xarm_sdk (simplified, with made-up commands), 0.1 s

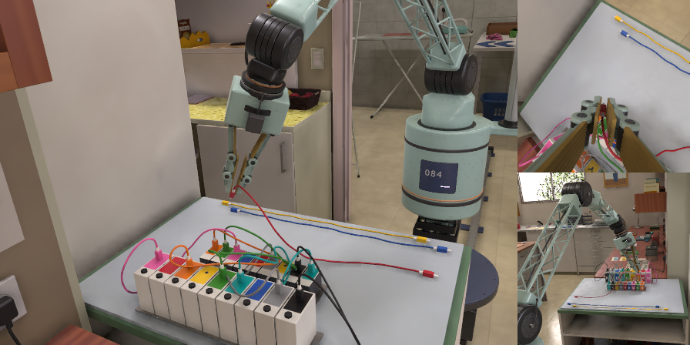R 921 -348 202, -2 -38 -93, -50 80 -31, 10. Base. Camera 1692 170 597, -80 -47 -38, -48 87 -7
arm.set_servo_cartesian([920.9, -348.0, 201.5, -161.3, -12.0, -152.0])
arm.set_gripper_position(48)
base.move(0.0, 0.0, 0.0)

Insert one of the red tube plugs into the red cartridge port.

arm.set_servo_cartesian([934.4, -327.2, 207.5, -164.3, -4.0, -156.6])
arm.set_gripper_position(1)
